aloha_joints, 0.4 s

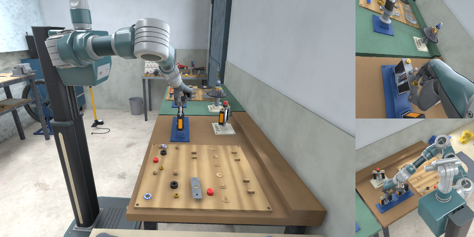R joints 98 21 -115 113 54 -42 60, 451 117 104, 0 0 -100, 61 79 0, 2, tips 17 34 107, 18 60 109, 6 43 74, -10 40 66, -21 39 59. Torso joints 734. Base. Camera 498 -869 440, -6 92 -38, 100 7 1
[1.718, 0.361, -2.000, 1.978, 0.949, -0.736, 1.046, 0.02, 0.017, 0.034, 0.107, 0.018, 0.060, 0.109, 0.006, 0.043, 0.074, -0.010, 0.040, 0.066, -0.021, 0.039, 0.059, 0.734, 0.000, 0.000, 0.000]

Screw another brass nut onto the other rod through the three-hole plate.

[1.611, 0.166, -1.877, 1.978, 0.849, -1.466, 1.908, 0.00, 0.019, 0.044, 0.100, 0.020, 0.049, 0.102, 0.006, 0.043, 0.071, -0.010, 0.040, 0.063, -0.020, 0.039, 0.056, 0.734, 0.000, 0.000, 0.000]
